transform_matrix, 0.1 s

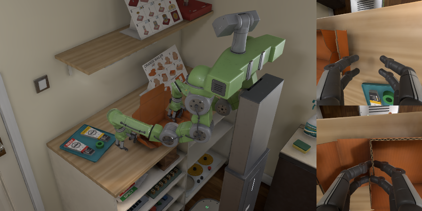R 461 -130 45, 5 0 -100, 3 100 0, 0, tips 19 2 143, 18 15 147, -18 7 140, -18 -7 139. L 484 275 89, -1 -31 -95, 3 95 -31, 48, tips 18 32 147, 18 -32 147, -18 -32 146, -18 32 147. Base. Camera -556 1216 1357, 53 -61 -58, -76 -65 0
right matrix: -0.998 0.027 0.055 0.461 0.027 1.000 -0.001 -0.130 -0.055 0.000 -0.998 0.045; gripper: 0.000; thumb: 0.019 0.002 0.143; index: 0.018 0.015 0.147; middle: -0.018 0.007 0.140; ring: -0.018 -0.007 0.139
left matrix: -1.000 0.029 -0.008 0.484 0.030 0.952 -0.305 0.275 -0.001 -0.306 -0.952 0.089; gripper: 0.048; thumb: 0.018 0.032 0.147; index: 0.018 -0.032 0.147; middle: -0.018 -0.032 0.146; ring: -0.018 0.032 0.147
base: 0.000 0.000 0.000

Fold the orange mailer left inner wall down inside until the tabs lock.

right matrix: -0.998 0.027 0.052 0.461 0.027 1.000 -0.003 -0.130 -0.052 -0.001 -0.999 0.038; thumb: 0.019 0.012 0.137; index: 0.018 0.001 0.142; middle: -0.018 -0.005 0.135; ring: -0.018 0.005 0.134
left matrix: -0.999 0.042 -0.011 0.498 0.043 0.951 -0.305 0.267 -0.002 -0.305 -0.952 0.089; index: 0.018 -0.032 0.146; ring: -0.018 0.032 0.146
